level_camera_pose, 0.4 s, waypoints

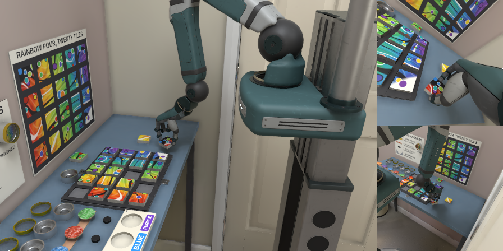R -67 546 1072, 0 100 0, -83 0 55, 26, tips 15 18 124, 15 74 125, 7 44 63. Base. Camera 593, 1 41 91, 100 -2 0
R483636518500600500417500555026t500500500i500500500m500500500 B500500500

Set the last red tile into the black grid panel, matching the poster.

R459628490501600495405502530010t501510498i501490498
